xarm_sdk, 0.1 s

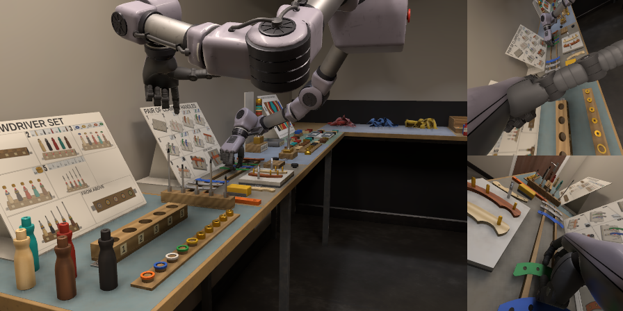R 495 -327 858, 0 0 -100, 23 97 0, 9, tips 15 28 108, 22 60 109, 5 43 71, -11 40 63, -27 37 57. L 390 329 1122, -9 15 -99, -49 85 17, 76, tips 122 -1 32, 30 -143 97, 5 -40 64, -11 -38 59, -27 -36 55. Base. Camera -73 1118 1196, 36 -92 -18, -93 -37 0
right.set_servo_cartesian([494.8, -327.5, 858.1, 179.9, -0.2, 166.8])
right.set_gripper_position(77)
right.move_thumb(15.5, 28.2, 107.8)
right.move_index(22.1, 60.4, 109.0)
right.move_middle(5.0, 43.4, 71.2)
right.move_ring(-11.4, 40.2, 62.9)
right.move_little(-27.1, 37.5, 57.0)
left.set_servo_cartesian([390.3, 329.2, 1122.3, 170.1, -0.2, -150.1])
left.set_gripper_position(672)
left.move_thumb(122.0, -0.7, 31.8)
left.move_index(30.3, -142.9, 97.1)
left.move_middle(5.0, -40.2, 63.7)
left.move_ring(-11.2, -37.8, 59.0)
left.move_little(-26.7, -35.6, 54.7)
base.move(0.0, 0.0, 0.0)

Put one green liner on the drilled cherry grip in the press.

right.set_servo_cartesian([494.8, -327.5, 866.1, 180.0, -0.2, 166.8])
right.set_gripper_position(0)
right.move_thumb(16.3, 32.8, 106.9)
right.move_index(22.1, 56.6, 108.1)
right.move_middle(5.0, 43.4, 69.0)
right.move_ring(-11.4, 40.7, 60.8)
right.move_little(-27.1, 37.9, 55.1)
left.set_servo_cartesian([390.2, 329.3, 1122.4, 170.1, -0.2, -150.1])
left.move_thumb(122.3, -1.1, 32.2)
left.move_index(30.8, -143.0, 97.0)
left.move_middle(5.0, -39.9, 64.5)
left.move_ring(-10.9, -37.1, 58.6)
left.move_little(-26.9, -34.8, 55.3)
